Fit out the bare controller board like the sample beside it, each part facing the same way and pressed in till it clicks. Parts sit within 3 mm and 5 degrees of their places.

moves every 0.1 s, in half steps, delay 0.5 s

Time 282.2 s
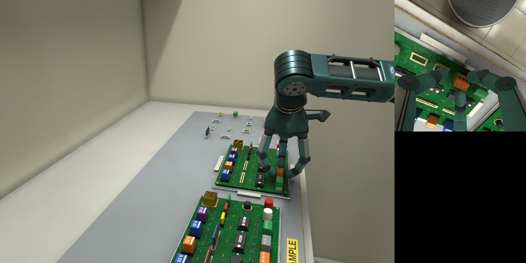C523 R547586399500600500473500404032t500470655i518511652m481511652e608525381

Rt500505500i495497500m504498500
Rt500504500i495497500m504497500
Rt500504500i495497500m504497500
Rt500501500i498499499m502499499
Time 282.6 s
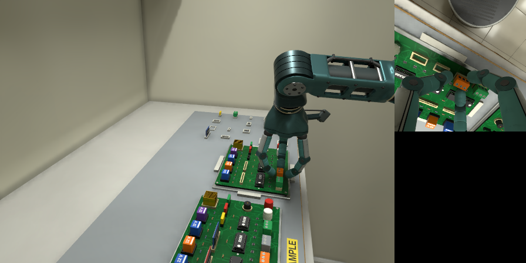C523 R547586399500600500473500404026t500479653i518510653m481511652e608525381

Rt500507496i490494494m509495494
Rt500513493i483490489m517490490
Rt500516491i480488486m520488487
Rt500514492
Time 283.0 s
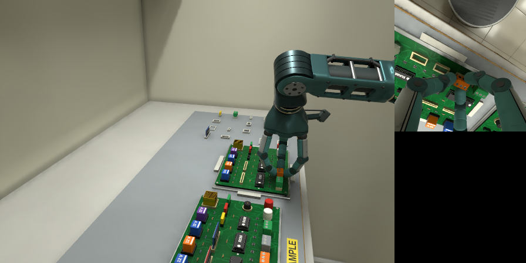C523 R547586399500600500473500404016t500484653i513508653m485509653e608525381

hold
Rt500513493i481489488
hold
hold
